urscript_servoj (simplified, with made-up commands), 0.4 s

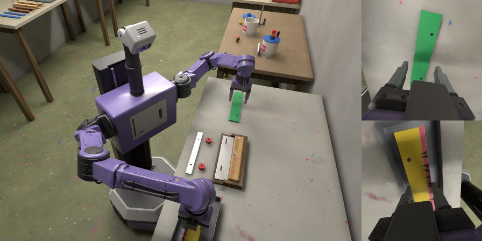R joints 120 23 64 61 83 113 -125, 612 -177 68, 0 0 -100, -86 -50 0, 49. L joints 95 111 115 127 45 150 -99, 286 450 58, 0 0 -100, 84 55 0, 68. Torso joints 552. Base. Camera 822 -431 871, -53 48 -70, 66 75 1
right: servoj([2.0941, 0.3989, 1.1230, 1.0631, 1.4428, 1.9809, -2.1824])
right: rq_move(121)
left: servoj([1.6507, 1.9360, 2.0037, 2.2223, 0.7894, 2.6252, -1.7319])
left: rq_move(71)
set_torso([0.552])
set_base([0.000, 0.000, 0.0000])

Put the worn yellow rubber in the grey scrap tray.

right: servoj([2.0668, 0.4179, 1.1293, 1.0978, 1.4395, 1.9369, -2.1432])
right: rq_move(149)
left: servoj([1.6499, 1.9349, 2.0043, 2.2222, 0.7888, 2.6258, -1.7316])
